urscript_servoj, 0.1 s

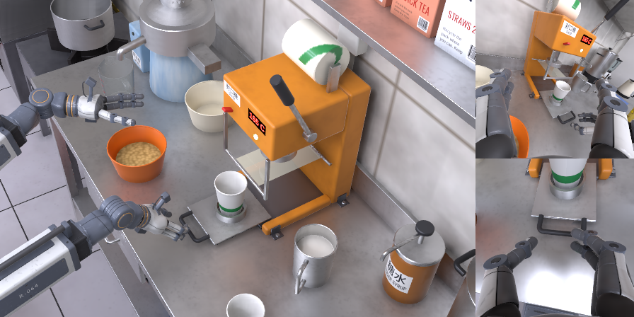R joints -13 90 19 0 -47 94, 641 -36 75, 67 15 -73, 17 -98 -4, 52, tips 0 -36 145, 12 33 146, -12 33 146. L joints 21 99 11 79 -56 32, 652 192 302, 84 -54 -7, -50 -81 31, 126, tips 0 75 145, 12 -74 147, -12 -74 147. Torso joints 561. Camera 217 -1038 1421, 37 60 -71, 85 -52 1
servoj([-0.2249, 1.5788, 0.019, -0.0084, -0.8271, 1.6430]) # right
rq_move(151) # right
set_thumb([0.000, -0.036, 0.145]) # right
set_index([0.012, 0.033, 0.146]) # right
set_middle([-0.012, 0.033, 0.146]) # right
servoj([0.3707, 1.7317, 0.011, 1.3716, -0.9707, 0.5564]) # left
rq_move(0) # left
set_thumb([0.000, 0.075, 0.145]) # left
set_index([0.012, -0.074, 0.147]) # left
set_middle([-0.012, -0.074, 0.147]) # left
set_torso([0.561])

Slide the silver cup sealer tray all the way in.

servoj([-0.2647, 1.5688, 0.022, -0.1220, -0.8975, 1.7699]) # right
rq_move(143) # right
set_thumb([0.000, -0.037, 0.145]) # right
set_index([0.012, 0.036, 0.146]) # right
set_middle([-0.012, 0.036, 0.146]) # right
